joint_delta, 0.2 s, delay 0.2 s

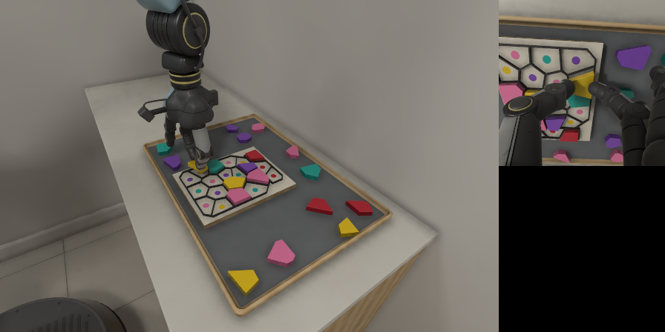R joints 5 42 13 117 -24 23 -69, 630 58 75, 0 0 -100, -10 99 0, 18, tips 0 -22 176, 30 100 175, 0 19 179, -30 95 177. Torso joints 581. Camera 509 -448 444, 37 70 -62, 89 -45 2

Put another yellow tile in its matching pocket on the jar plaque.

R492517491495495487507485t500510496i500496501m500485494r500500500
